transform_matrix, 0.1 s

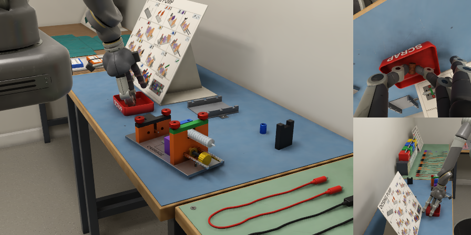R 475 437 32, 25 1 -97, 50 86 14, 12, tips 0 -19 175, 30 99 175, 0 17 177, -30 99 175. Camera -17 -755 494, 45 81 -38, 87 -49 -2
matrix: -0.830 0.497 0.252 0.475 0.516 0.856 0.011 0.437 -0.210 0.140 -0.968 0.032; gripper: 0.012; thumb: 0.000 -0.019 0.175; index: 0.030 0.099 0.175; middle: 0.000 0.017 0.177; ring: -0.030 0.099 0.175

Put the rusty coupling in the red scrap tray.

matrix: -0.830 0.497 0.252 0.475 0.516 0.856 0.012 0.437 -0.210 0.140 -0.968 0.033; gripper: 0.000; thumb: 0.000 -0.018 0.175; middle: 0.000 0.016 0.176
